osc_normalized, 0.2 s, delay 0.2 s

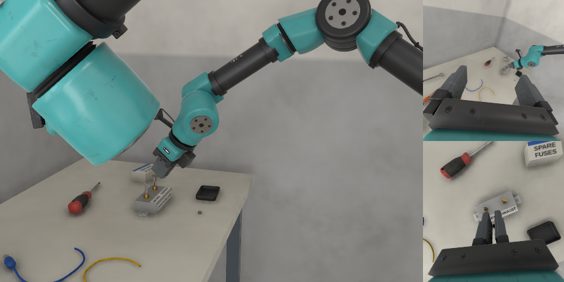R 773 -7 104, 58 8 -81, 15 -99 0, 9. L 530 383 361, 85 -50 -15, -50 -86 8, 94. Camera 72 709 465, 58 -77 -28, -79 -61 1

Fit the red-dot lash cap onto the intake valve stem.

[0.036, 0.037, -0.006, 0.000, 0.000, 0.000, 0.99, 0.000, 0.001, 0.000, 0.000, 0.000, 0.000, -1.00]
